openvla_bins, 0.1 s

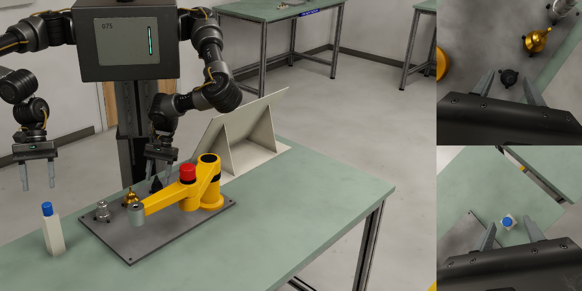R -502 111 1276, 11 99 -3, -98 10 -18, 58. L -215 118 1607, -16 98 9, -93 -18 31, 61. Base. Camera 1824, 0 -88 -48

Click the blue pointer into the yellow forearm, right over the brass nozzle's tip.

130 129 130 128 125 127 135 133 117 116 129 125 126 141 128 128 128
